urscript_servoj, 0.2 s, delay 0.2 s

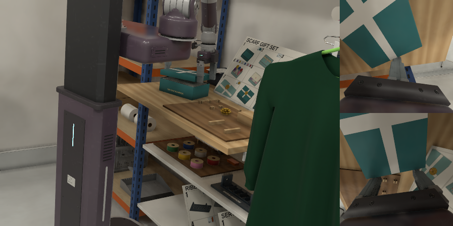R joints -27 57 20 71 -7 33 116, 489 13 92, 3 -6 -100, 99 12 2, 85. L joints 4 50 20 91 -10 19 63, 466 232 90, 0 6 -100, -84 53 3, 0. Torso joints 811. Base. Camera -1110 -1280 568, 70 65 -30, 70 -71 10
servoj([-0.4704, 0.9887, 0.3466, 1.2334, -0.1216, 0.5721, 2.0273]) # right
rq_move(24) # right
servoj([0.0751, 0.8695, 0.3507, 1.5843, -0.1707, 0.3323, 1.0922]) # left
rq_move(255) # left
set_torso([0.811])
set_base([0.000, 0.000, 0.0000])

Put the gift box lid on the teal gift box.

servoj([-0.4758, 0.9879, 0.3624, 1.2473, -0.1196, 0.5415, 2.0269]) # right
servoj([0.0686, 0.8733, 0.3654, 1.5956, -0.1571, 0.3045, 1.0962]) # left
rq_move(254) # left
set_base([0.000, 0.000, -0.0002])
